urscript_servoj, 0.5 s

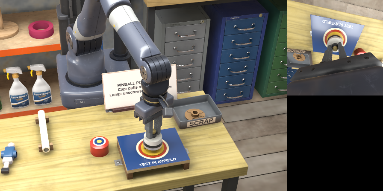R joints -16 41 65 0 75 -13, 570 144 104, 0 0 -100, 49 -87 0, 21. Torso joints 416. Camera 1597 -119 1036, -78 18 -60, 21 98 2
servoj([-0.2746, 0.7082, 1.1349, 0.0003, 1.3014, -0.2320])
rq_move(206)
set_torso([0.416])

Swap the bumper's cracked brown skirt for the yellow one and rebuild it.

servoj([-0.2736, 0.7078, 1.1384, 0.0027, 1.2975, 0.6953])
rq_move(254)
